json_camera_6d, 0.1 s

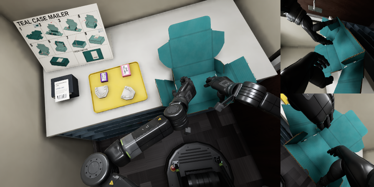R 346 2 769, 20 38 90, -46 -78 43, 96, tips 15 -11 123, 21 104 125, 4 105 126, -13 106 122, -28 103 103. L 179 -22 753, -22 -32 92, -86 50 -3, 35, tips 15 -22 124, 21 -72 125, 4 -72 125, -12 -72 122, -28 -74 109. Base. Camera 1704, -10 -32 -94
{"right": {"position": [0.346, 0.002, 0.769], "rotation": [-0.867, 0.499, -0.016, -0.457, -0.781, 0.427], "gripper": 0.096, "thumb": [0.015, -0.011, 0.123], "index": [0.021, 0.104, 0.125], "middle": [0.004, 0.105, 0.126], "ring": [-0.013, 0.106, 0.122], "little": [-0.028, 0.103, 0.103]}, "left": {"position": [0.179, -0.022, 0.753], "rotation": [0.452, 0.804, 0.388, -0.865, 0.501, -0.031], "gripper": 0.035, "thumb": [0.015, -0.022, 0.124], "index": [0.021, -0.072, 0.125], "middle": [0.004, -0.072, 0.125], "ring": [-0.012, -0.072, 0.122], "little": [-0.028, -0.074, 0.109]}, "base": [0.000, 0.000, 0.000]}

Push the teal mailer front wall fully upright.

{"right": {"position": [0.339, 0.011, 0.766], "rotation": [-0.886, 0.463, 0.003, -0.420, -0.807, 0.416], "gripper": 0.096, "thumb": [0.016, -0.011, 0.124], "index": [0.021, 0.105, 0.125], "middle": [0.004, 0.105, 0.125], "ring": [-0.013, 0.107, 0.122], "little": [-0.028, 0.104, 0.102]}, "left": {"position": [0.186, -0.022, 0.759], "rotation": [0.298, 0.853, 0.429, -0.932, 0.357, -0.063], "gripper": 0.035, "thumb": [0.015, -0.021, 0.125], "index": [0.021, -0.072, 0.125], "middle": [0.004, -0.072, 0.125], "ring": [-0.012, -0.072, 0.122], "little": [-0.028, -0.074, 0.109]}, "base": [0.000, 0.000, 0.000]}
